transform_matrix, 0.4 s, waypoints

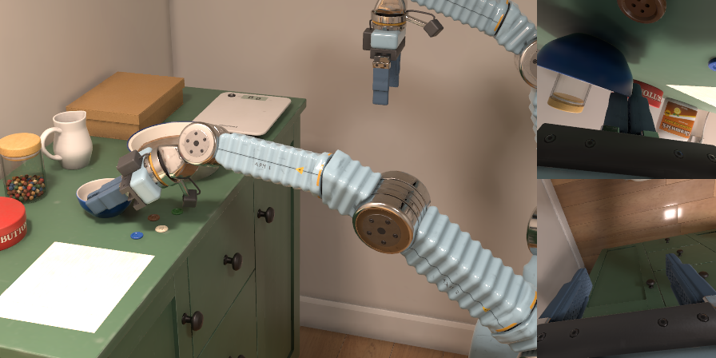R 424 -203 139, 0 0 -100, 0 100 0, 94. L 832 217 42, 85 17 -50, -30 94 -18, 7. Camera 136 1382 717, 29 -85 -43, -95 -31 -1
right matrix: -1.000 0.001 -0.002 0.424 0.001 1.000 0.001 -0.203 0.002 0.001 -1.000 0.139; gripper: 0.094
left matrix: -0.444 -0.296 0.846 0.832 -0.298 0.939 0.172 0.217 -0.845 -0.176 -0.505 0.042; gripper: 0.007

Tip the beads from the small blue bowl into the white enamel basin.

right matrix: -1.000 0.001 -0.001 0.424 0.001 1.000 0.000 -0.203 0.001 0.000 -1.000 0.139
left matrix: -0.443 -0.295 0.846 0.828 -0.296 0.939 0.173 0.217 -0.846 -0.174 -0.504 0.053; gripper: 0.000
